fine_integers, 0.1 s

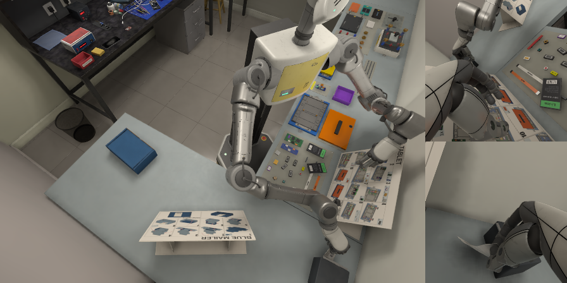R 764 -138 94, 21 1 -98, 98 7 21, 0, tips 19 47 123, 20 57 123, 7 49 67, -11 46 60. L 520 181 203, -2 1 -100, -37 93 1, 38, tips 14 -24 134, 26 -77 136, 7 -77 135, -11 -43 72. Base. Camera 594 -622 1092, -44 20 -87, 41 91 0
76402,-13760,9384,20335,21930,2274,0,1895,4662,12276,1962,5735,12289,730,4890,6747,-1089,4618,6005,52032,18087,20286,5919,-30650,-167,3757,1417,-2355,13361,2553,-7738,13557,709,-7725,13521,-1063,-4340,7190,0,0,0

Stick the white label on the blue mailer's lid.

76333,-13768,11381,20209,21984,2376,0,2195,6763,11177,2350,3981,11194,727,4813,6818,-1084,4531,6065,52024,18091,20295,5920,-30649,-179,3820,1431,-2341,13363,2552,-7754,13560,706,-7741,13526,-1062,-4338,7216,-7,-10,3
